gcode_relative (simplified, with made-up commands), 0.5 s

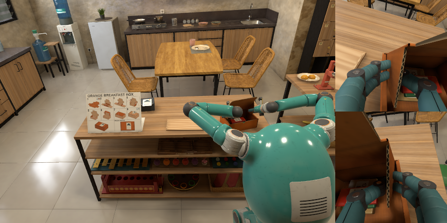R 578 -114 915, 79 12 -60, 6 -99 -12, 0, tips 0 -7 145, 12 9 146, -12 8 147. L 569 81 920, 80 -6 -59, 2 -99 13, 0, tips 0 7 144, 12 -6 145, -12 -8 146. Base. Camera -696 617 1813, 84 -7 -54, -12 -99 -6

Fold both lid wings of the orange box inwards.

T1 G91 G1 X0.0 Y0.0 Z0.0 A0.0 B0.0 C0.0 S18.3
T1 M100 (thumb) 0.0 -11.4 0.6
T1 M100 (index) 0.0 12.7 0.6
T1 M100 (middle) 0.0 12.4 -0.4
